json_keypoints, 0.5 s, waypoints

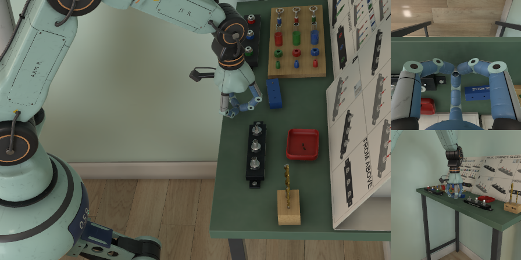R 436 193 21, 0 0 -100, 54 84 0, 6, tips 0 -12 132, 9 6 132, -9 5 132. Camera 552 -797 958, -16 70 -70, 99 8 -15
{"arm": {"points": [435.2, 193.2, 140.9, 428.7, 182.4, 20.8, 442.7, 204.5, 21.0], "thumb": [0.0, -11.7, 132.1], "index": [9.5, 5.9, 132.1], "middle": [-8.9, 5.4, 132.3]}}

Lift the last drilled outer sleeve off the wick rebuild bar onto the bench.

{"arm": {"points": [435.0, 193.1, 121.4, 430.2, 184.9, 1.4, 440.9, 201.8, 1.5], "thumb": [0.0, 2.3, 121.2], "index": [-8.4, -5.2, 115.2], "middle": [9.2, -6.5, 114.4]}}
